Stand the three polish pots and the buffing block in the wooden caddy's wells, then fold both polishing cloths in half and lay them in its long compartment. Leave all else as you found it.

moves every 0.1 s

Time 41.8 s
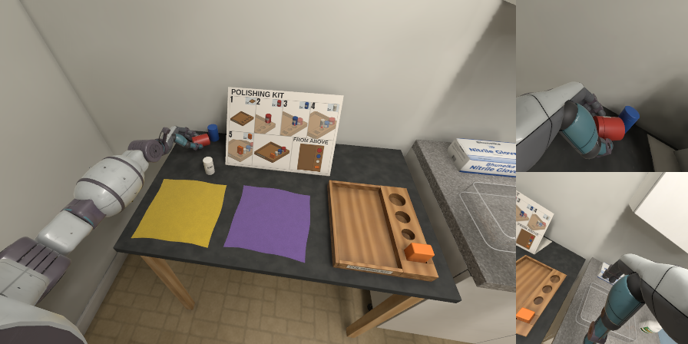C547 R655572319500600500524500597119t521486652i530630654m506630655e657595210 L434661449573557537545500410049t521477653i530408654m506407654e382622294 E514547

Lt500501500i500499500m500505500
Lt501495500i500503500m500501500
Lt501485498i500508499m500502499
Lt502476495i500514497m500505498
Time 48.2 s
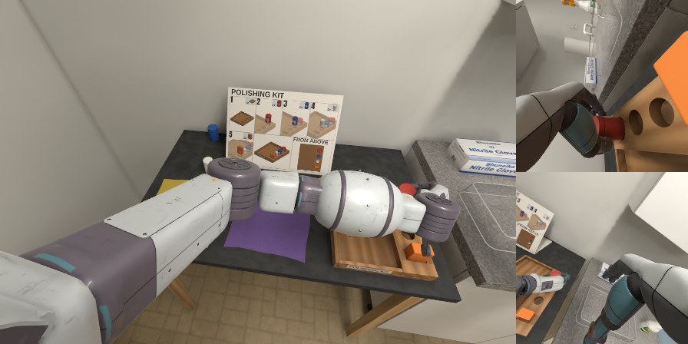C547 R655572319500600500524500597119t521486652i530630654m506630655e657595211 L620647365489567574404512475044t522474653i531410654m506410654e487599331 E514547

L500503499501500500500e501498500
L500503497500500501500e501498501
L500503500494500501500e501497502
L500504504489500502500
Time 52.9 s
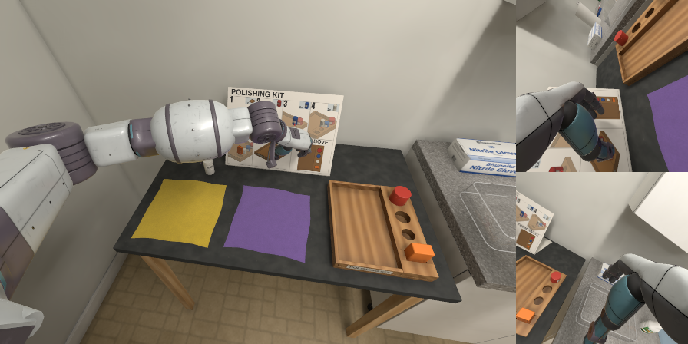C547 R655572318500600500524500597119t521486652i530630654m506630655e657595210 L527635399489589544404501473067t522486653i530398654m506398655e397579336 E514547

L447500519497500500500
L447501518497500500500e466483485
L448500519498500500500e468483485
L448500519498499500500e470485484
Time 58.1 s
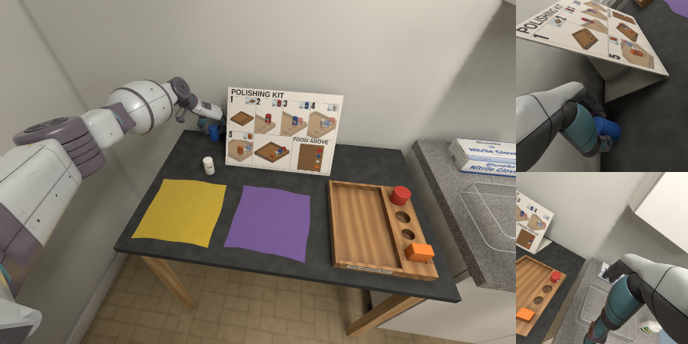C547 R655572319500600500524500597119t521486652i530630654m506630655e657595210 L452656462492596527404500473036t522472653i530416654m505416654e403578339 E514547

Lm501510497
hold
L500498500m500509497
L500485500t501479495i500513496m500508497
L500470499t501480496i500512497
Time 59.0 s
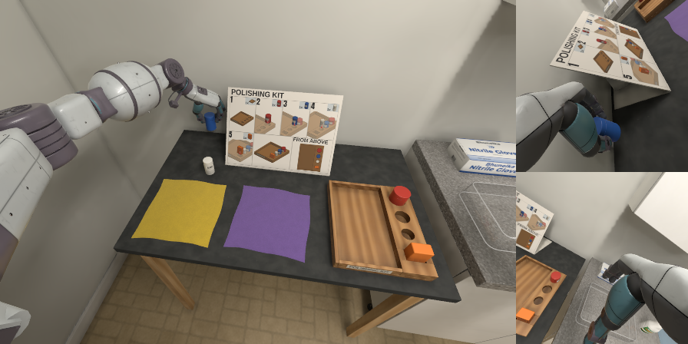C547 R655572319500600500524500597119t521486652i530630654m506630655e657595210 L451639459492596527404500473035t521472653i530416654m506416654e390569335 E514547

L484492451499503500500e448493468
L491492449499504499500t501483497e455493469
L508497451499504499500e467494475
L525498456499504499500t501482496
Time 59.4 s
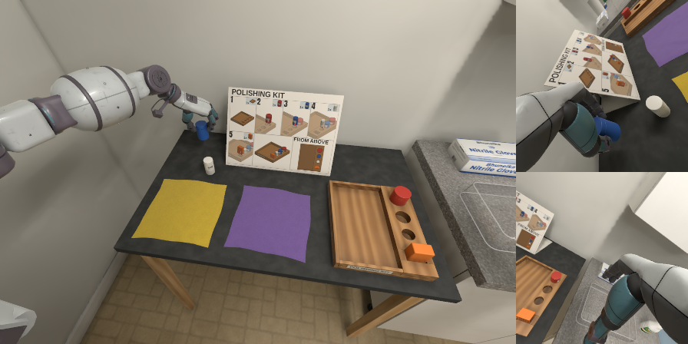C547 R655572319500600500524500597119t521486652i530630654m506630655e658595211 L448635436494596528402500478036t521473653i530417654m506417654e371566323 E514547

L538498461499504500500
L544499467499503500500
L546499471499502500500e504499504
L547499473499502499500e508499507
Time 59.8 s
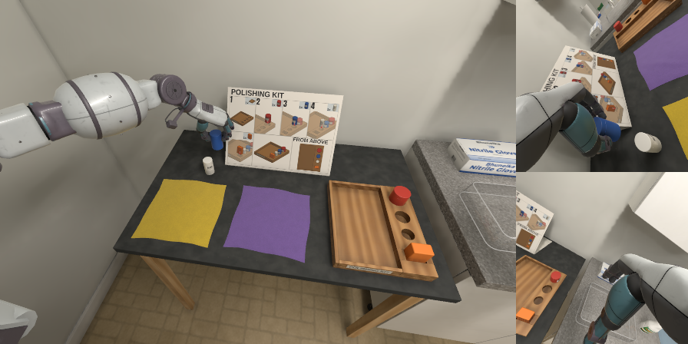C547 R655572319500600500524500597119t521486652i530630654m506630655e657595210 L463635422494596528402500482036t521473653i530416654m506416654e369566321 E514547

L548499475500503499500e511501510
L549499477e515503512
L550500477499502500500e518504513
L550497478500503499500e520503514
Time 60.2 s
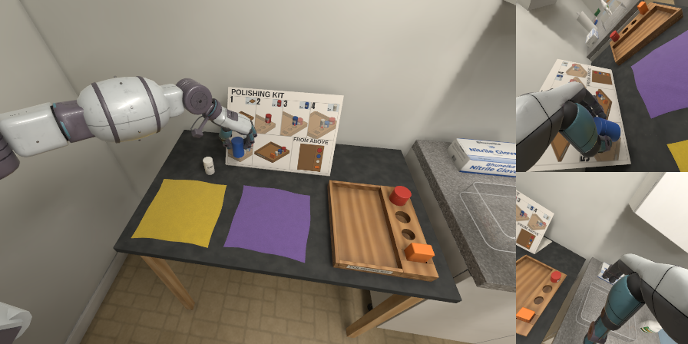C547 R655572319500600500524500597119t521486652i530630654m506630655e658595210 L486634411496596528401500485036t521473653i530416654m506416654e375566326 E514547

L550499477500503500500
L549501477499503500500
L550497479500503499500
L549498479500502499500e527505515
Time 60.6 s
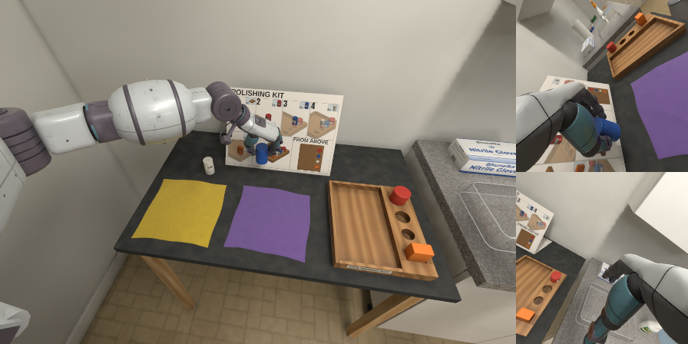C547 R655572319500600500524500597119t521486652i530630654m506630655e657595210 L508634401497596527401500490036t521472653i530416654m506416654e385569332 E514547

L549499477500502500500e529504516
L549499477500503500500e531505516
L549500477500503500500e533507515
L550499478e534507514
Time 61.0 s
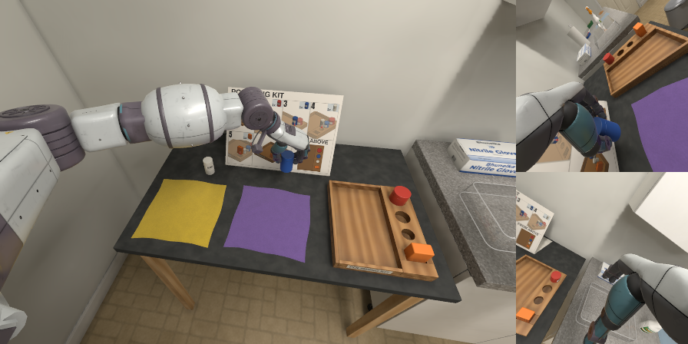C547 R655572318500600500524500597119t521486652i530630654m506630655e657595210 L529634391498596527400500493036t521472653i530416654m506416654e398571339 E514547

L550498478501502499500e536506513
L549499477500503499500
L549498478500503500500
L549499478500503500500
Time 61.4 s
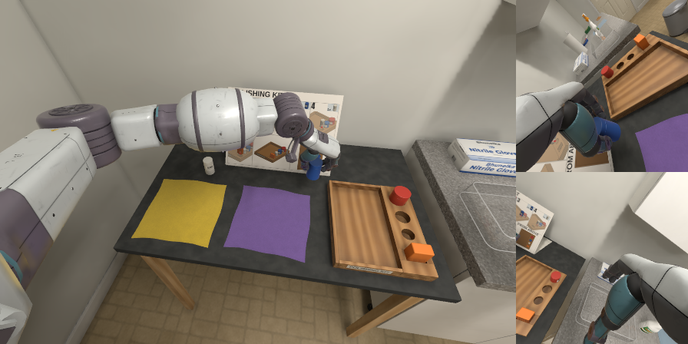C547 R655572319501600500524500597119t521486652i530630654m506630655e658595210 L551633382499596528400500497036t521473653i530416654m506416654e415574345 E514547

L550500477e542505509
L549499478500502499500
L549498478500503500500
L549499478501503500500
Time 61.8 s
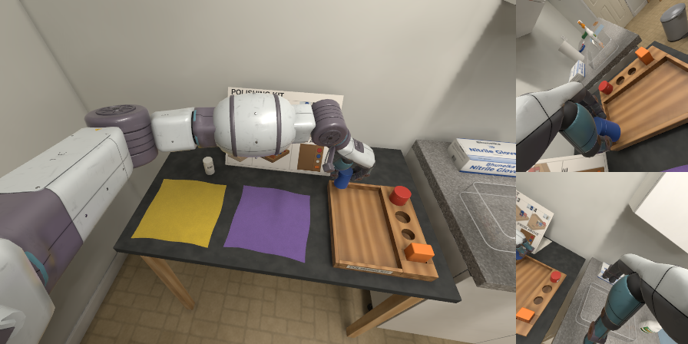C547 R655572318501600500524500597119t521486652i530630654m506630655e657595210 L572633372500596527400500500036t521473653i530416654m506416654e433576348 E514547

L549499477501502499500e546503502
L549499477500502499500e546501501
L549498477500503500500
L549499478500503500500
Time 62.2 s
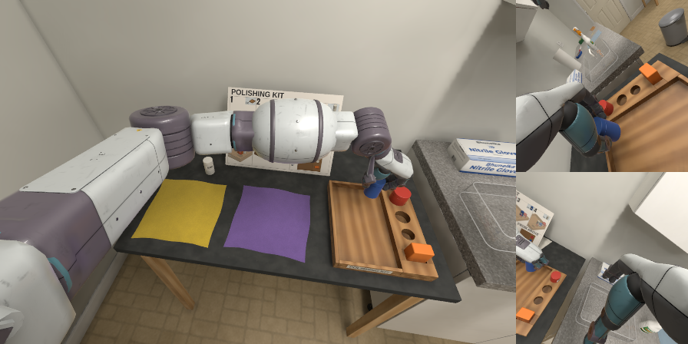C547 R655572319501600500524500597119t521486652i530630654m506630655e658595210 L594633362501596527400500504036t521472653i530416654m506416654e454577348 E514547

L549500478501502499500
L547502479501502499500
L539510482500502499500e538504491
L529518487500502499500
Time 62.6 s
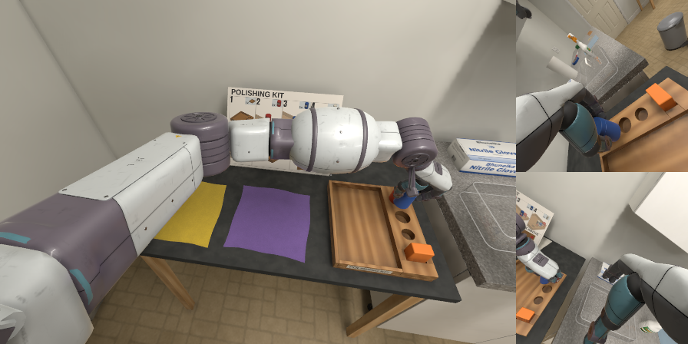C547 R655572319501600500524500597119t521486652i530630654m506630655e657595211 L613635354502596527400500507036t521472653i530416654m506416654e473579345 E514547

L516522492
L506521496
L501513500
L500506500
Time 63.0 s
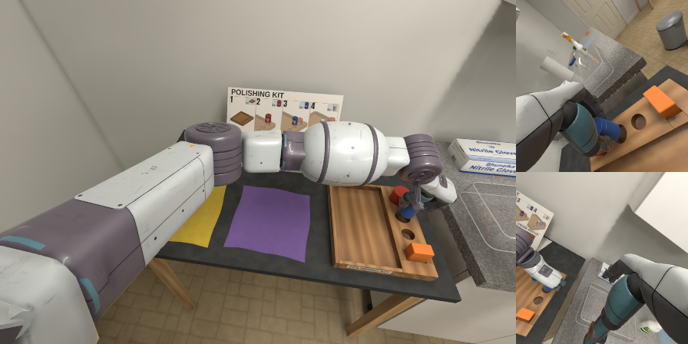C547 R655572319500600500524500597119t521486652i530630654m506630655e657595210 L618643352502596527400500508036t521472653i530416654m506416654e478583342 E514547

L500503500
hold
hold
hold
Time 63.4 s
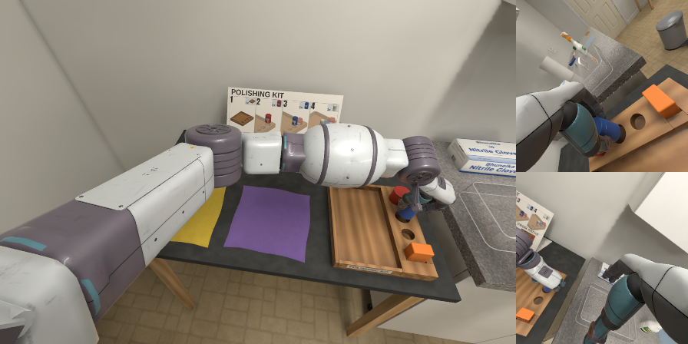C547 R655572319500600500524500597119t521486652i530630654m506630655e657595210 L618644352503596527400501508036t521472653i530416654m506416654e478584342 E514547

L499500500
hold
hold
L500499500500500501500
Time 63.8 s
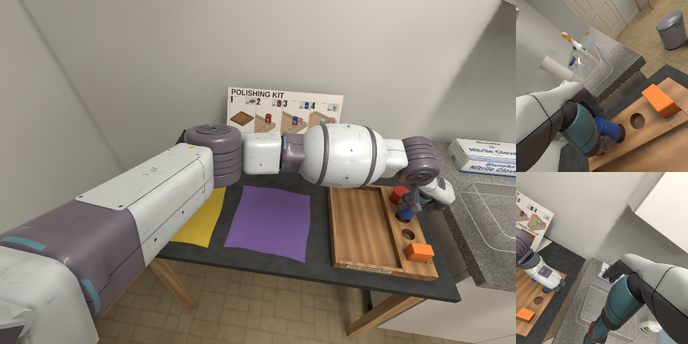C547 R655572319500600500524500597119t521486652i530630654m506630655e657595210 L618644352503596527400500508036t521472653i530416654m506416654e478584342 E514547

L499501498504500500500
L497505494512500499500
L495508490516500498500
L496506488518500498500e496509498
